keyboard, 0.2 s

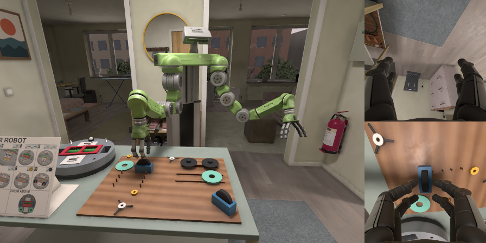R -192 402 746, 0 100 0, -17 0 -99, 30, tips 19 -23 147, 18 23 147, -18 22 146, -18 -23 147. L 732 472 1090, 9 90 -43, 98 0 20, 126, tips 18 74 147, 18 -74 147, -18 -74 147, -18 74 147. Base. Camera 506, 0 31 95, 100 1 0

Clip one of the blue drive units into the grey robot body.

R> d1 f8
